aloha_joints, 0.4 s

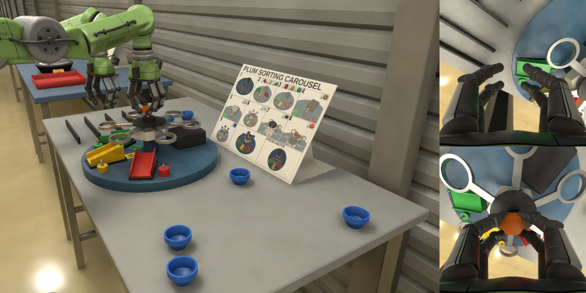R joints -23 5 66 29 136 125 -146, 532 -2 172, 0 0 -100, 59 -81 0, 16, tips 19 -15 145, 18 17 145, -18 14 145, -18 -15 145. L joints 0 -26 71 64 126 140 -113, 455 198 162, 0 0 -100, 51 -86 0, 31, tips 19 24 147, 18 -23 146, -18 -24 147, -18 23 147. Torso joints 808. Base. Camera 159 -1019 489, 49 78 -39, 85 -53 0
[-0.001, -0.445, 1.238, 1.110, 2.197, 2.445, -1.975, 0.25, 0.019, 0.024, 0.147, 0.018, -0.023, 0.146, -0.018, -0.024, 0.147, -0.018, 0.023, 0.147, -0.410, 0.082, 1.158, 0.510, 2.377, 2.179, -2.553, 0.12, 0.019, -0.015, 0.145, 0.018, 0.017, 0.145, -0.018, 0.014, 0.145, -0.018, -0.015, 0.145, 0.808, 0.000, 0.000, 0.000]

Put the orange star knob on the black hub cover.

[-0.001, -0.444, 1.237, 1.110, 2.198, 2.445, -1.975, 0.25, 0.019, 0.025, 0.147, 0.018, -0.024, 0.146, -0.018, -0.024, 0.146, -0.018, 0.023, 0.146, -0.410, 0.081, 1.138, 0.518, 2.389, 2.158, -2.540, 0.00, 0.018, 0.005, 0.135, 0.020, -0.013, 0.129, -0.016, -0.012, 0.132, -0.016, 0.012, 0.131, 0.808, 0.000, 0.000, 0.000]
